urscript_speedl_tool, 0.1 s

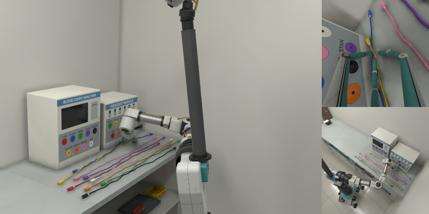R -154 744 2150, 3 59 81, -3 81 -59, 20, tips 0 -16 200, 13 8 199, -17 7 200. Base. Camera 1660, 1 23 97, 100 -6 0

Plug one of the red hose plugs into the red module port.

speedl(in_tool([0.000, 0.000, 0.000, 0.00, 0.00, 0.00]), a=5)
rq_move(224)
set_thumb([0.000, 0.000, 0.000])
set_index([0.000, 0.000, 0.000])
set_middle([0.011, 0.003, -0.005])
set_base([0.000, 0.000, 0.00])
